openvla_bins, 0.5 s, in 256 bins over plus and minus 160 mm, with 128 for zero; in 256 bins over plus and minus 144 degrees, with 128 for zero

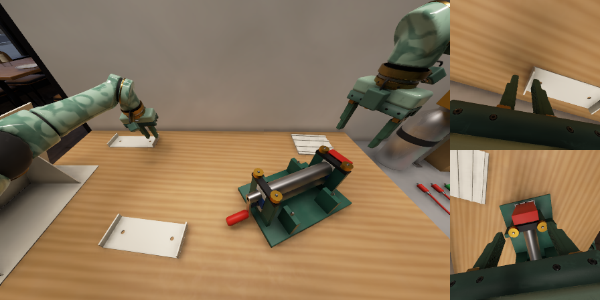R 336 -43 381, 0 74 68, 40 62 -68, 74. L -305 -62 624, 4 56 83, -100 8 -1, 24. Base. Head 1 42. Camera 447, 0 -74 -67

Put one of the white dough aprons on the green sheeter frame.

128 128 128 128 128 128 171 122 129 142 128 129 131 55 128 128 128 128 128
